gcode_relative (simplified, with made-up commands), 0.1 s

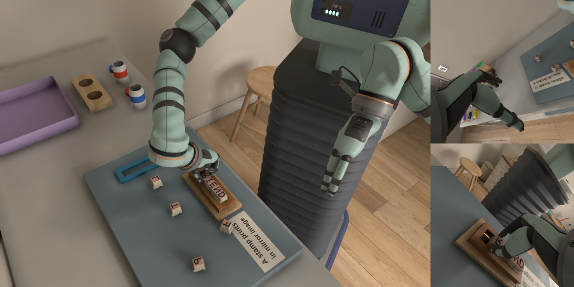R 399 -186 65, 0 0 -100, -92 39 0, 11, tips 14 22 105, 13 53 106, 5 38 52. L 392 99 260, 0 0 -100, -100 0 0, 81, tips 13 10 103, 18 -89 104, 3 -90 105. Base. Camera 843 122 735, -59 -37 -71, -53 85 0

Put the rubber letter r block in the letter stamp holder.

T1 G91 G1 X0.5 Y0.7 Z1.0 A0.0 B0.0 C0.0 S13.9
